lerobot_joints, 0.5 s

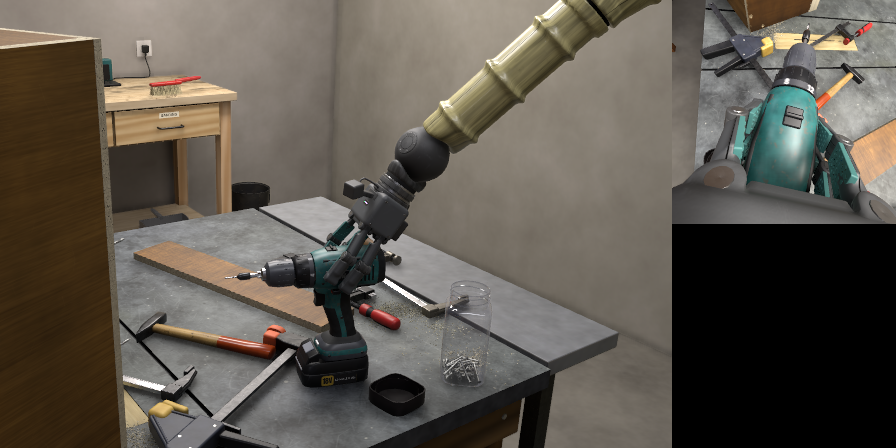R joints 134 5 -23 93 74 -17 109, 904 -492 1073, 57 -10 -81, -19 -98 -2, 60. Torso joints 707. Camera 1411 516 1551, -42 -84 -33, -90 44 4
{"j1.pos": 133.5, "j2.pos": 4.7, "j3.pos": -23.2, "j4.pos": 92.9, "j5.pos": 73.6, "j6.pos": -17.4, "j7.pos": 108.7, "grip.pos": 54, "t1.pos": 706.6}

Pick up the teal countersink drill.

{"j1.pos": 133.4, "j2.pos": 4.5, "j3.pos": -23.4, "j4.pos": 92.8, "j5.pos": 73.4, "j6.pos": -17.6, "j7.pos": 109.0, "grip.pos": 86, "t1.pos": 707.0}
